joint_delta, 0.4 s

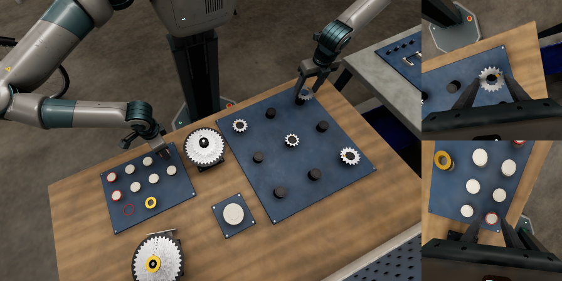R joints 73 60 -101 131 -115 76 150, 417 -291 40, 0 0 -100, -97 -26 0, 54. L joints 94 67 -122 136 -111 69 -112, 387 336 74, 0 0 -100, 8 100 0, 73. Torso joints 812. Base. Camera 797 -178 799, -42 9 -90, 33 94 -6

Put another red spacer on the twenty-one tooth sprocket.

R488497497492486491499500 L500500500500500500500490 B500500500
